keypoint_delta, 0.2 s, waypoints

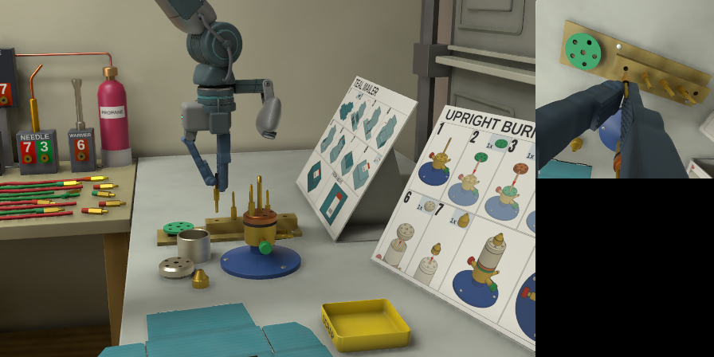R -93 323 1148, 0 100 -1, 98 1 21, 3. Base. Camera 427, 0 26 96, 100 1 0

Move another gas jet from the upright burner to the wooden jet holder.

R498514502505501502496501499 B500500500
